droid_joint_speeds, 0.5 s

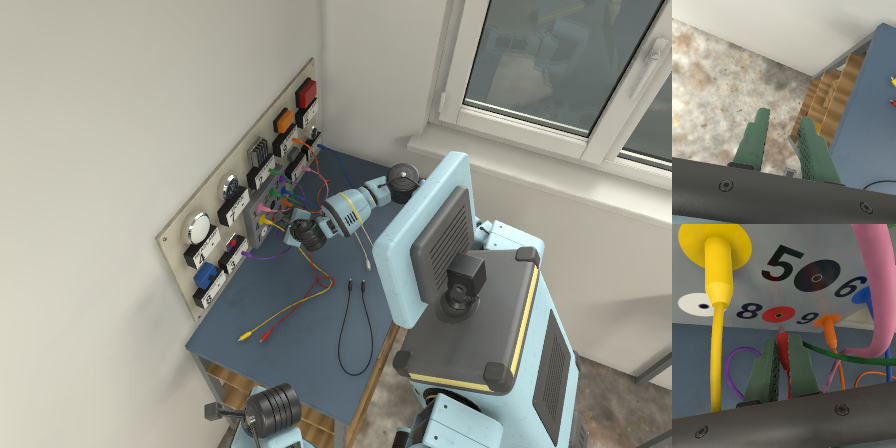R joints 130 27 -109 86 39 -81 53, 724 -236 82, 71 -45 -54, 0 -77 64, 11. L joints 131 72 -52 114 90 -115 48, 450 416 293, 41 9 -91, 18 -98 -1, 28. Torso joints 312. Base. Camera 177 586 1279, 25 -57 -78, -91 -42 1

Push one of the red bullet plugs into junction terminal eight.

[-0.01, -0.08, -0.02, -0.20, 0.03, 0.10, -0.07, 1.00, 0.00, 0.00, 0.00, -0.01, 0.00, 0.00, 0.00, 0.75, -0.001, 0.000, 0.000, 0.000]
